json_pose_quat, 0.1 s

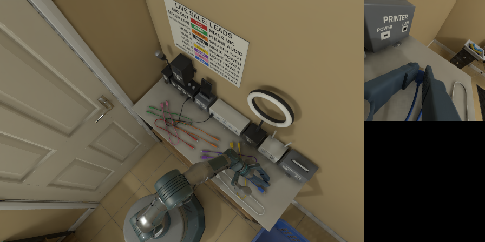R 467 -445 888, -4 -86 -51, -99 -4 15, 14. Base. Camera 255 -255 2046, 27 28 -92, 45 -88 -14
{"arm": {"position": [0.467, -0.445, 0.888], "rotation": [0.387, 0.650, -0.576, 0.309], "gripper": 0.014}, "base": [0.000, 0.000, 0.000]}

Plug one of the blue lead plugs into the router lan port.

{"arm": {"position": [0.473, -0.440, 0.892], "rotation": [0.317, 0.713, -0.554, 0.290], "gripper": 0.000}}
